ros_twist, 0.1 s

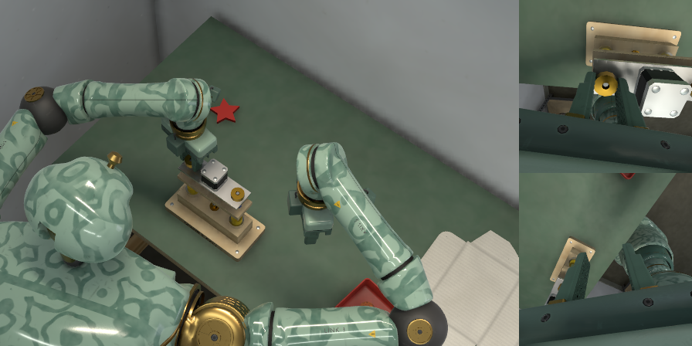R 344 -323 286, 0 1 -100, -92 -40 0, 42. L 456 -51 196, 0 0 -100, -46 -89 0, 25. Base. Camera -310 -382 1578, 49 12 -86, 31 -95 4

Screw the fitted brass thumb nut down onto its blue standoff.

right_twist: {linear: {x: 0.000, y: 0.000, z: 0.000}, angular: {x: 0.00, y: 0.00, z: 0.00}}
right_gripper: {position: 0.042}
left_twist: {linear: {x: -0.009, y: 0.002, z: -0.003}, angular: {x: 0.04, y: -0.06, z: -2.15}}
left_gripper: {position: 0.000}
cmd_vel: {linear: {x: 0.000, y: 0.000}, angular: {z: 0.00}}
